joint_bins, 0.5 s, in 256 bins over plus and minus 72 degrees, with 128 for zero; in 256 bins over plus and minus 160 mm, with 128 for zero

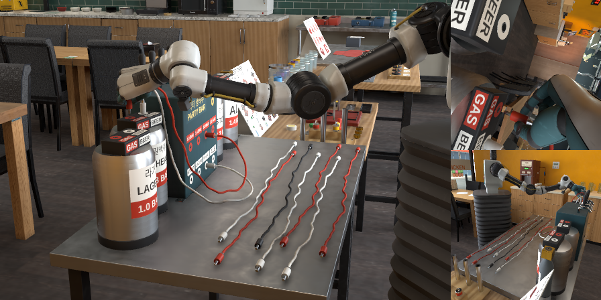R joints 57 20 49 -31 -57 -26, 648 -580 312, -9 -85 -52, 100 -6 -7, 4, tips 16 34 124, 16 59 125, 7 45 63, -10 43 56, -22 42 51. Torso joints 360. Base. Camera 1082 824 630, -43 -85 -30, -89 45 0

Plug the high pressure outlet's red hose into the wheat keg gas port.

127 128 126 127 131 131 0 128 126 129 128 130 129 128 128 128 128 128 128 128 128 128 128 128 128 128
